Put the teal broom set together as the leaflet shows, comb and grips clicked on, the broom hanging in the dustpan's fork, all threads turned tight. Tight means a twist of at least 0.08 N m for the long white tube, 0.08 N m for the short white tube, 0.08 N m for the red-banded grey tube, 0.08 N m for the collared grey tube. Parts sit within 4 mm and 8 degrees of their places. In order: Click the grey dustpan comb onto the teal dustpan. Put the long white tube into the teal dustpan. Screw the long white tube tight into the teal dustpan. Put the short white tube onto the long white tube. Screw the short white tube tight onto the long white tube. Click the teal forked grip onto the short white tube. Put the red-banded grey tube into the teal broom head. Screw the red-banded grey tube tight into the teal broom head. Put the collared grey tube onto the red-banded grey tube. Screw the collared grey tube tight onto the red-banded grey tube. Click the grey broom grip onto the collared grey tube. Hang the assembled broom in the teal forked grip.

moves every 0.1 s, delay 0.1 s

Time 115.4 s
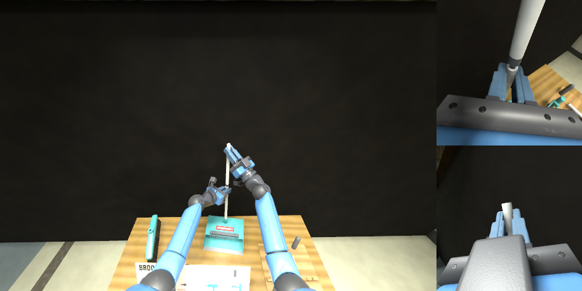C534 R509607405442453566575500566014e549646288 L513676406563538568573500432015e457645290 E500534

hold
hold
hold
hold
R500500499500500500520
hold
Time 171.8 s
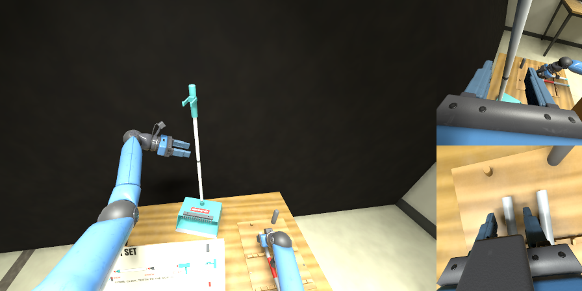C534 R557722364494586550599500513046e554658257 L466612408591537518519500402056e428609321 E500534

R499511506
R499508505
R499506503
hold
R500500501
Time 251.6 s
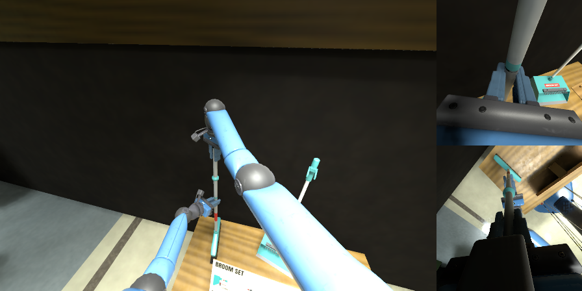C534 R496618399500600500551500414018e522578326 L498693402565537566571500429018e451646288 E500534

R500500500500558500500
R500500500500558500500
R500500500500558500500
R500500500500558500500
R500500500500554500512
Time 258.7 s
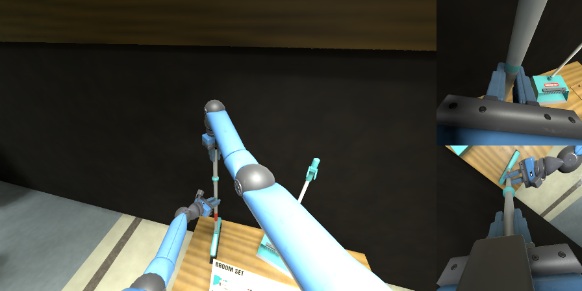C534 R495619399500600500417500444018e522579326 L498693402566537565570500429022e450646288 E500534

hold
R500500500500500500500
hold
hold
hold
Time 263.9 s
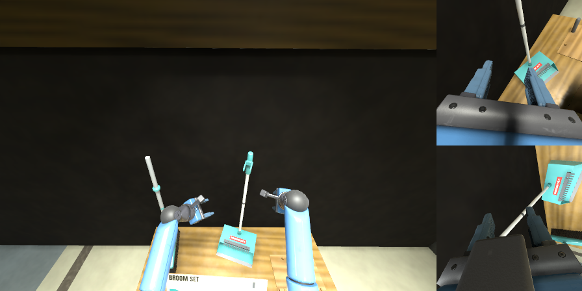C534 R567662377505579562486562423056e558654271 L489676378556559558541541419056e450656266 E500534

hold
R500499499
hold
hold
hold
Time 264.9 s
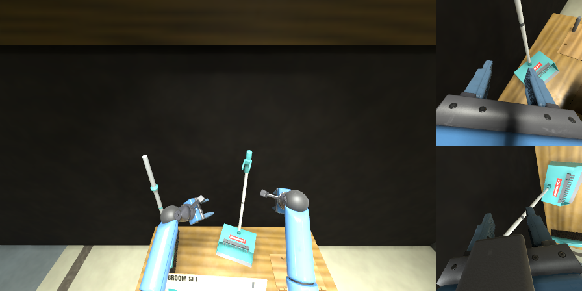C534 R566663377504579562485561422056e555655271 L488676378556559558541542419056e447657265 E500534

R498522500e500520499 L499523500e500520499
R500525500e500521498 L500525500e500520499
R501523500e500520499 L500522500e500520499
R501519500e500520500 L501519500e500520500
R500520500e500520500 L500520499e500520500
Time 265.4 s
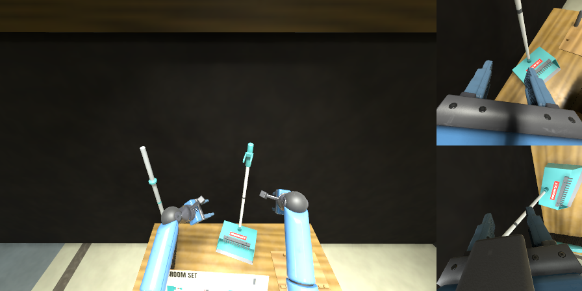C534 R566665377504579562486561422056e556656270 L488678378556559558541542419056e447657265 E500534

R500519499e500520500 L500520499e500520500
R500519499e500520500 L499520500e500520500
R500518500e500520500 L500518500e500520500
R500520500e500520500 L500519500e500520500
R500520500e500520500 L500519500e500520500
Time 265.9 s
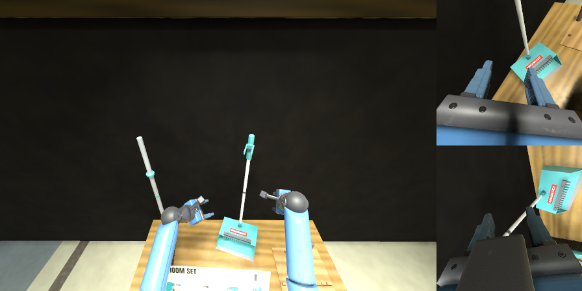C534 R566664377504579562486562423056e556656270 L488677378556559558541542419056e447657265 E500534

R500520500e500520500 L500520500e500520500
R500519500e500520500 L500519500e500520500
R500519500e500520500 L500520500e500520500
R500520499e500520500 L500520500e500520500
R500519499e500520500 L500519499e500520500
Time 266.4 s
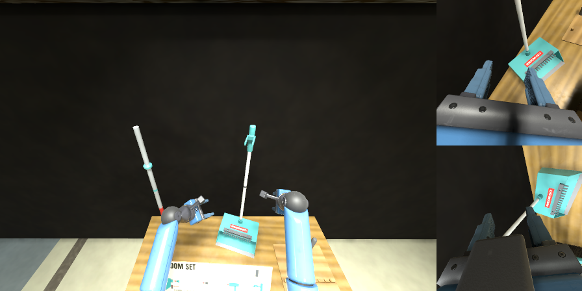C534 R566664377504579562486562422056e556654270 L488678378556559558541542419056e447656265 E500534

R500519500e500520500 L500518499e500520500
R500520500e500520500 L500520500e500520500
R500520500e500520500 L500520500e500520500
R500519500e500520500 L500519500e500520500
R500519500e500520500 L500520500e500520500
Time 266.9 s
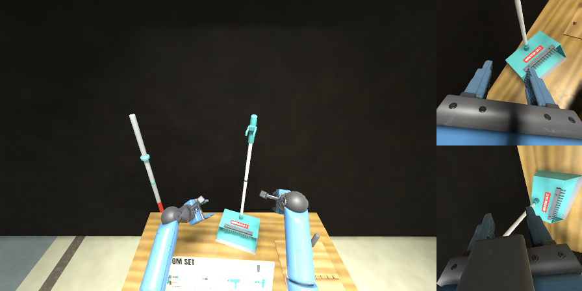C534 R566665377504579562486561422056e556654270 L488678378556559558541542419056e447656265 E500534

R500520500e500520500 L500520500e500520500
R500519500e500520500 L500519500e500520500
R500516499e500520501 L500516500e500520500
R500512500e500518503 L500512500e500519501
R500508500e500511502 L500507499e500512501
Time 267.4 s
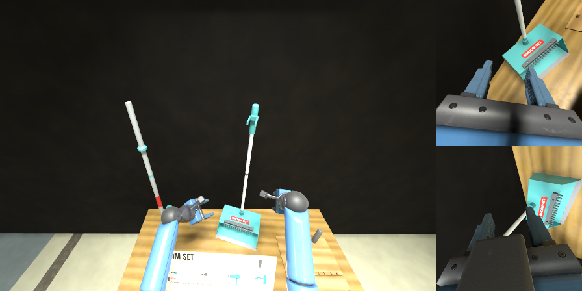C534 R566664377504579562486562422056e556654270 L488677378556559558541542419056e447656265 E500534

L500503499
hold
hold
hold
hold
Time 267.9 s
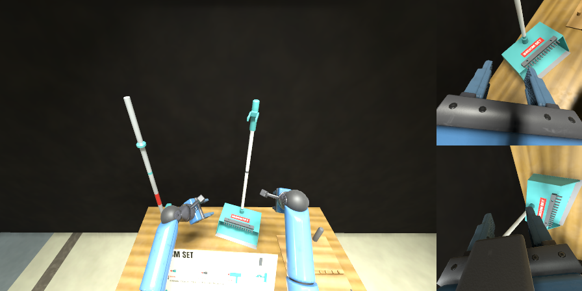C534 R566663377504579562486562422056e556654271 L488676378556559558541542419056e447656265 E500534

R508506499499497496497
R518513497498493492500
R529521495497489488500 L500500500
R537526494496486485500
R542530493496485483500
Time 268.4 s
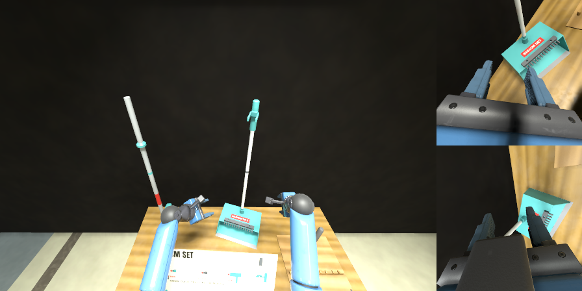C534 R578671375508580559509558419056e558655268 L488676378556559558541542419056e447656265 E500534

R546532492495483481500
R547533492494482480500
R547533491493482480500
R548533491493482481500
R548532491493481481500
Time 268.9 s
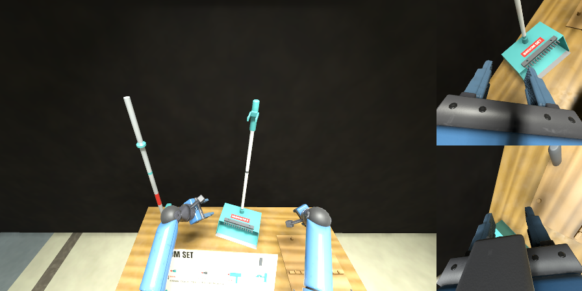C534 R604690371518582554554537425053e563655266 L488676378556559558541542419056e447656265 E500534

R547532491492481481500
R546531491491481482500
R541528492492483484500
R534525495494486487500
R524519497495491491500
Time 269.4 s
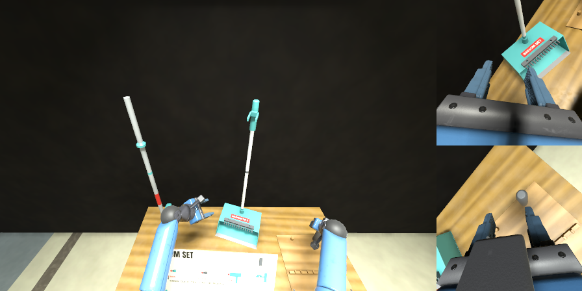C534 R627707366526583550584506446053e570653269 L488676378556559558541542419056e447656265 E500534

R515512500497495494500
R507506500499497497500
R502501500500499499500
hold
hold
hold
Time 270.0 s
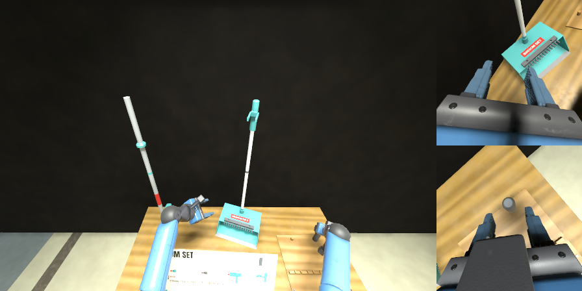C534 R632710366528583549587500450053e572652271 L488676378556559558541542419056e447656265 E500534

hold
R500500501
hold
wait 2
R502504503
R504510506
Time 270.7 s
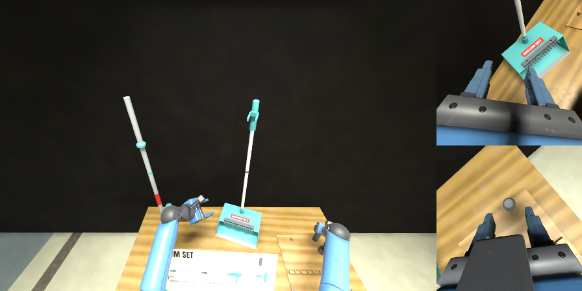C534 R632711367528583549587500450053e572652271 L488676378556559558541542419056e447656265 E500534

R505515508
R507518510
R507518510
R505515509
R504511507
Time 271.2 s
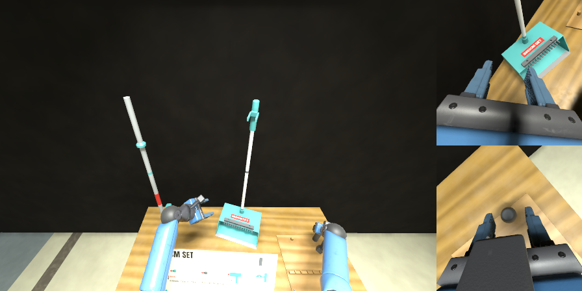C534 R635720372528583549587500450053e578647280 L488676378556559558541542419056e447656265 E500534

R503507504
R501504501
hold
hold
R500499500500501500460
R500499500500501500460
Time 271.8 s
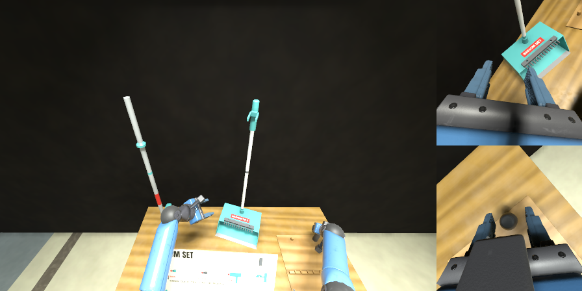C534 R636723373528583549586500450053e579645282 L488676378556559558541542419056e447656265 E500534

R500500500500500500460
R500500500500500500460
R500499500500500500464
hold
hold
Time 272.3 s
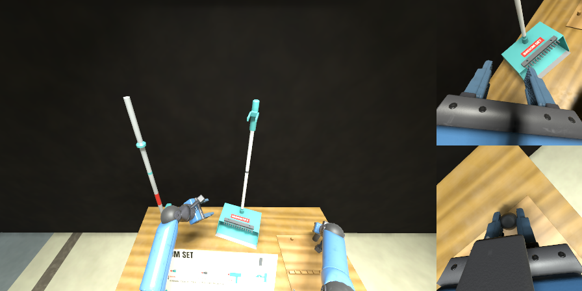C534 R636722374529583549586500449026e579645282 L488676378556559558541542419056e447656265 E500534

hold
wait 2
R500492500 L492498498504505504500
R499484500 L483497496508511508500
R493475501500499501500 L475496494512517511500
R486468502500498501500 L467496493516522515500
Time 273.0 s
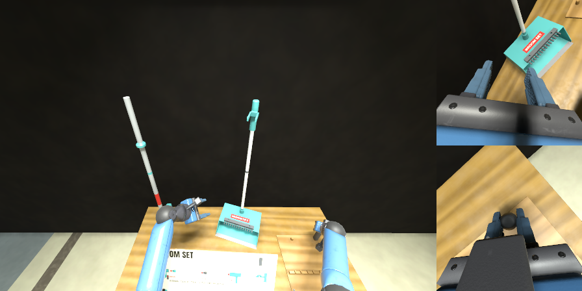C534 R635716374528583549586501450025e577647280 L481675376558559556523554419056e445656265 E500534

R474466503500497502500 L461494492520525517500
R463465504500495504500 L458493491523528518500
R452465505500494505500 L458493490525529519500
R445467506501493506500 L458493490526528519500
R443468506501491506500 L460493490525527517500
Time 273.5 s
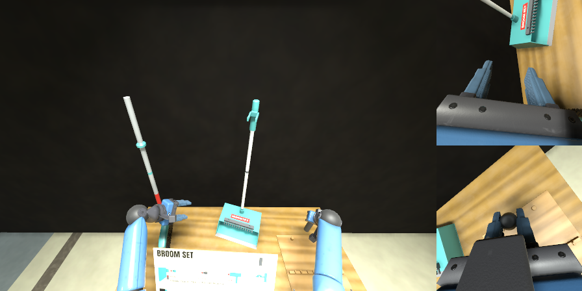C534 R616699376519584551590506457025e570651275 L461672372565557550469580449056e440656266 E500534

R442467505500491505500 L464494491523525515500
R442466505500491504500 L472495493519519512500
R442466505500490505500 L481496495514513508500
R442466504501489505500 L491498497507507504500
R442465503501489504500
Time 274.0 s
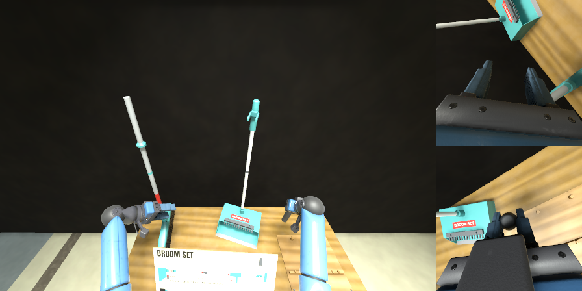C534 R581678378501584554596515476025e561653273 L445669368571555545440580496056e434654269 E500534

R442466502501489504500
R442465503501489504500
R442464503502489503500
R443464502502489503500
R447466502502489503500 L499500500
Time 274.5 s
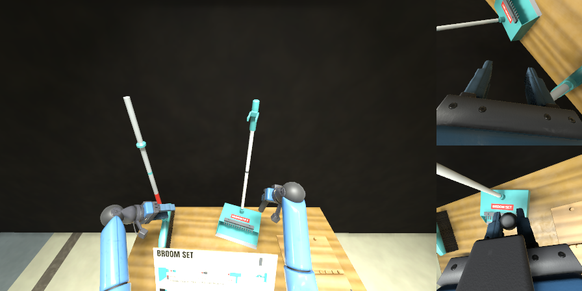C534 R549658379485582555598521496025e555651279 L445669368570555545440580496056e434654269 E500534

R452470502502490503500
R462476501502492502500
R474483500501495502500
R487491500
R496497500500499500500
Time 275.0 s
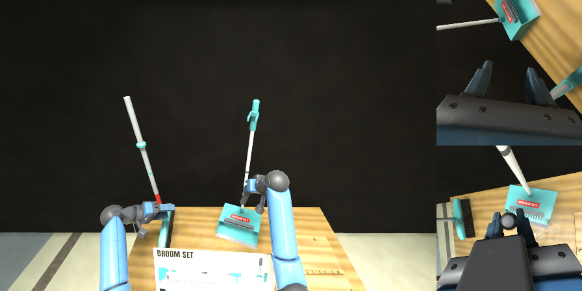C534 R532647380475580554597524508025e550648284 L445669368570555545440580496056e434654269 E500534

hold
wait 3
L501500500
hold
hold
L500499500
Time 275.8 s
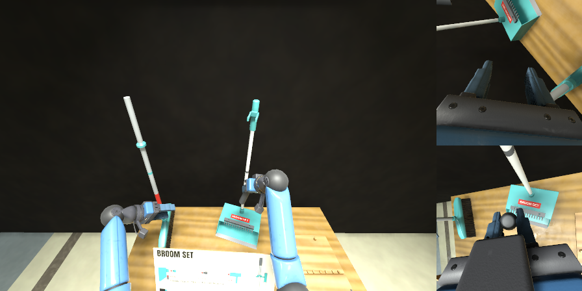C534 R532647380475580554597524509025e550648284 L445669368570555545440580496056e434654269 E500534

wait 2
R500498499 L500499500
R500495500e500496500 L500495500e500496501
R500490500e500491500 L500490500e500490501
R500486500e500486499 L500486500e500485501
R500482499e500482499 L500482500e500482500
